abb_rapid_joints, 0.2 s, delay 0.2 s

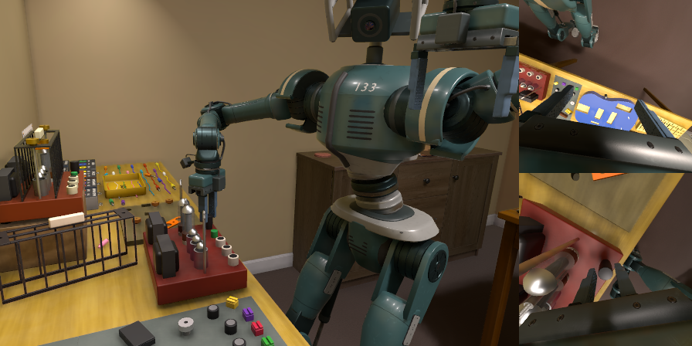R joints 65 61 -81 124 -107 86 121, 358 -234 76, 0 0 -100, -85 -52 0, 33. L joints 23 126 11 122 -42 99 -148, 252 332 408, 0 0 -100, 0 100 0, 110. Torso joints 416. Base. Camera 767 612 437, -54 -80 -25, -83 56 2
T_ROB_R: MoveAbsJ [65.1,61.2,-80.5,124.1,-106.7,86.2,120.9], vmax, fine, tool0;
T_ROB_R: g_MoveTo 32.9;
T_ROB_L: MoveAbsJ [22.9,126.1,11.2,122.1,-41.6,98.9,-147.8], vmax, fine, tool0;
T_ROB_L: g_MoveTo 110.0;
Set_torso [415.6];
Set_base [0.0,0.0,0.0];

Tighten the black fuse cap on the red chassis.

T_ROB_R: MoveAbsJ [67.9,61.3,-83.6,124.0,-106.1,85.0,71.9], vmax, fine, tool0;
T_ROB_L: MoveAbsJ [22.9,126.1,11.1,122.1,-41.6,98.9,-147.7], vmax, fine, tool0;
